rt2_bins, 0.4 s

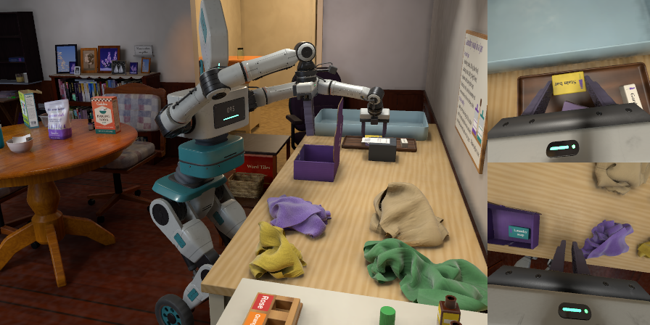R 557 -98 231, 8 3 -100, 33 -94 0, 16. L 495 664 25, -17 47 -86, 94 34 0, 80. Base. Camera 1245 -1409 609, -56 76 -31, 81 59 -3

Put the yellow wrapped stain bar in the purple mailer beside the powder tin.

0 128 128 128 128 128 128 224 128 128 150 128 128 128 101 128 128 128
